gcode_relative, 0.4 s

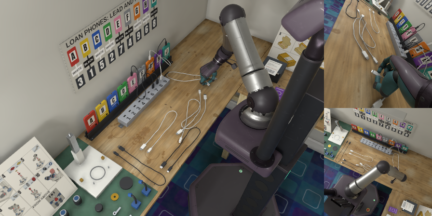R 439 -200 18, 0 0 -100, 36 93 0, 1, tips 18 35 106, 19 58 107, 7 44 66, -10 41 59, -21 40 53. Base. Camera -175 811 1168, 45 -47 -76, -72 -69 0

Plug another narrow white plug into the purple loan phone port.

G91 G1 X0.1 Y-0.6 Z2.0 A0.0 B0.0 C0.0 S0.0
M100 (middle) 0.0 1.1 -3.3
M100 (ring) 0.1 0.2 -1.5
M100 (little) -0.5 1.2 -1.7
